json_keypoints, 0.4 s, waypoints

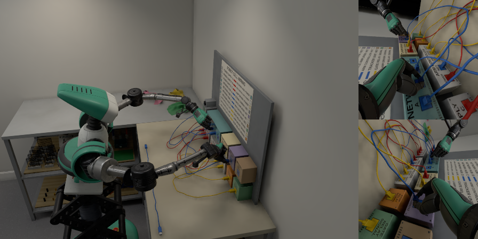R 712 -192 167, 68 -1 -73, 3 100 1, 1, tips 16 37 124, 16 60 125, 7 46 63, -10 44 55, -22 42 51. L 728 143 169, 69 -4 -72, 1 100 -4, 1, tips 17 -35 124, 16 -59 126, 6 -45 63, -10 -43 56, -22 -42 51. Base. Camera 235 -1351 1091, 18 86 -48, 98 -20 -1
{"right": {"points": [629.9, -190.7, 254.6, 711.7, -202.3, 167.0, 712.3, -181.5, 167.3], "thumb": [15.9, 37.2, 123.6], "index": [15.9, 60.3, 125.0], "middle": [6.8, 45.7, 62.6], "ring": [-10.2, 43.6, 55.3], "little": [-22.4, 41.8, 50.8]}, "left": {"points": [645.7, 147.4, 255.5, 728.5, 153.8, 168.2, 728.1, 132.3, 169.0], "thumb": [16.7, -35.2, 123.5], "index": [15.9, -58.5, 125.8], "middle": [6.5, -44.8, 62.8], "ring": [-10.0, -43.4, 55.6], "little": [-22.3, -42.4, 50.8]}, "base": [0.0, 0.0, 0.000]}

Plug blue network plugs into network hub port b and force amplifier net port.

{"right": {"points": [634.8, -193.7, 253.5, 717.5, -204.3, 166.6, 718.0, -184.3, 167.0], "thumb": [19.5, 69.4, 107.6], "index": [22.4, 27.8, 108.1], "middle": [6.8, 45.7, 62.7], "ring": [-10.4, 43.7, 55.8], "little": [-22.0, 41.8, 51.1]}, "left": {"points": [643.5, 146.3, 255.4, 725.9, 151.7, 167.7, 725.5, 131.7, 168.4], "thumb": [20.9, -68.1, 107.6], "index": [22.7, -23.2, 106.5], "middle": [6.4, -44.8, 62.9], "ring": [-10.3, -42.7, 56.2], "little": [-22.0, -42.4, 51.0]}, "base": [0.2, 0.0, 0.000]}
